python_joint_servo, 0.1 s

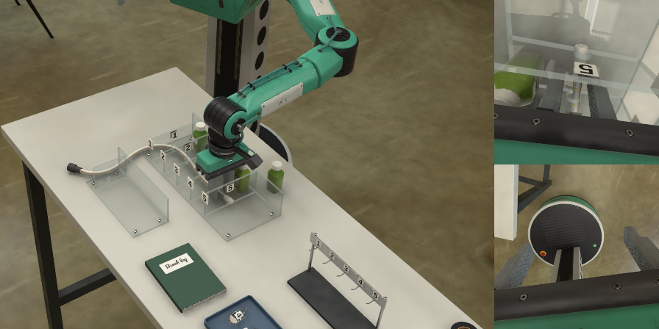R joints 100 43 -73 129 110 -103 89, 396 -152 197, 0 0 -100, 0 -100 0, 110. L joints 86 43 -88 62 88 -88 -96, 736 413 20, 0 -1 -100, 91 -41 1, 28. Torso joints 550. Base. Camera 1880 1002 1183, -70 -32 -64, -47 88 7
right.servo_j([1.738, 0.757, -1.279, 2.257, 1.928, -1.801, 1.561])
right.gripper.move(0.110)
left.servo_j([1.507, 0.758, -1.530, 1.078, 1.534, -1.536, -1.679])
left.gripper.move(0.028)
torso.move(0.550)
base.move(0.000, 0.000, 0.000)

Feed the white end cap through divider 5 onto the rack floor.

left.servo_j([1.505, 0.758, -1.528, 1.096, 1.533, -1.538, -1.662])
